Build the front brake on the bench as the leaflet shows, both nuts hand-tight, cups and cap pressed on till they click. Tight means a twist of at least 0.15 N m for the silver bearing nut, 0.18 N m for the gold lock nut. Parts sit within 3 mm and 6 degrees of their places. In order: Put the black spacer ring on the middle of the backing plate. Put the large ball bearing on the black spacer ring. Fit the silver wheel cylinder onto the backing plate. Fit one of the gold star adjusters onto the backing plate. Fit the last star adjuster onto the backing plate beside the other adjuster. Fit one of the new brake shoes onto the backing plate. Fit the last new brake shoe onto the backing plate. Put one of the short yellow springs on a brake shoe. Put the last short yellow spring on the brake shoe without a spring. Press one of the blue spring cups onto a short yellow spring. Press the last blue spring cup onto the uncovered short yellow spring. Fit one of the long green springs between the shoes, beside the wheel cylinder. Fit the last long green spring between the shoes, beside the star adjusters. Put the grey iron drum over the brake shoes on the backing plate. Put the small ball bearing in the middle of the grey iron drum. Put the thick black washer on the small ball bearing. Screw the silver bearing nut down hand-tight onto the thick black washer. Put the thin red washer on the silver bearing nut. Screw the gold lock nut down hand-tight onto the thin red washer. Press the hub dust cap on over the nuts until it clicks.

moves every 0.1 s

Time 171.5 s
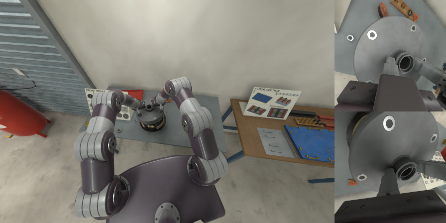C554 R473684390459588522412467466000e514579332 L455683386526589538594467512000e442580314

hold
hold
hold
R493489498 L508490499
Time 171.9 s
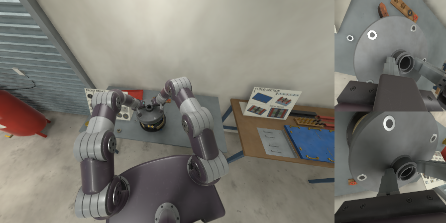C554 R473684389459588522412467466000e514579332 L455683385526589539594467512000e442580313

R493492500 L509493501
R494494501500500504500 L510496502
R494493501 L510496502
R494493500 L510495501501501497500
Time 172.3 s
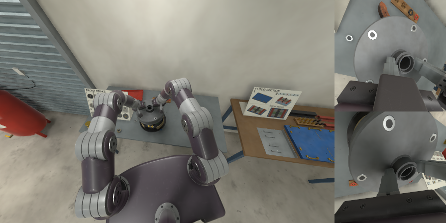C554 R474687390459589521412467466000e514581333 L455686386526589538594467512000e443582314

R494493499500499504500 L510494500
R494493499 L510494500
R494492499 L510494501
R493491500
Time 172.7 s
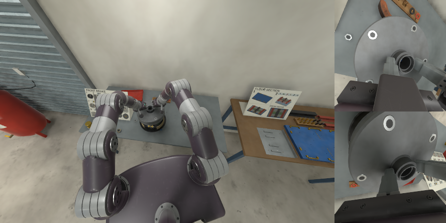C554 R475689390459589520412467466000e514583334 L456688386526589538594468513000e443584315

hold
R492488499
hold
hold
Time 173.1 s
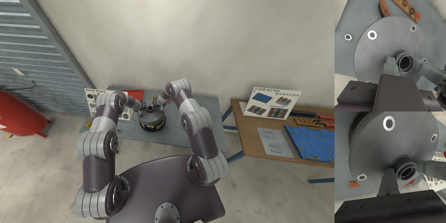C554 R475689390459589521412467466000e514583334 L456688386526589538594468513000e443584315

L508489500
R492491499e500505501 L508492500e499506501
R492499499e500512501 L508500501e499513501
R492507499e499520501 L508508501e499521502
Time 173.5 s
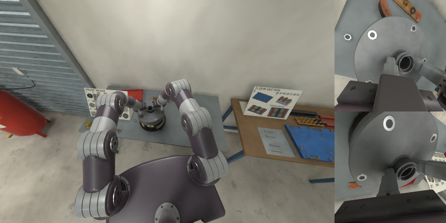C554 R475690390459589521412467466000e514583334 L456689386526589538594468513000e443584315

R492513499e499525502 L508514501e499526502
R492514499e499526502 L507515501e499527501
R492511499e500524501 L508512500e499524501
R492506499e500521500 L508507500e499520500
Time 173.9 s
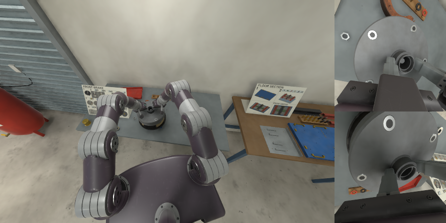C554 R475691390459589520412467466000e514584334 L456690386526589538594468513000e443585315

R492500498e500516499 L508501500e499516499
L508494500
hold
hold
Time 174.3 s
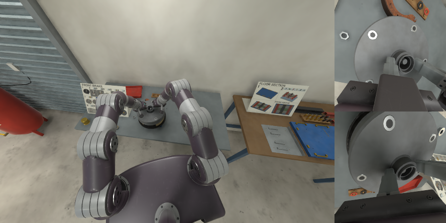C554 R475689390459589521412467466000e514583334 L456688386525589538594468513000e443585315

hold
hold
hold
R492489500 L508490501
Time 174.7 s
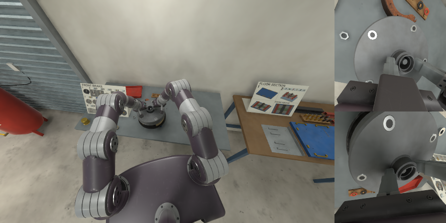C554 R475689390459589520412467466000e514583334 L456689386526589538594468513000e443585315

R493490500 L509491501
R494491500 L510492501
R494491500 L510492502
R493493500 L509494501
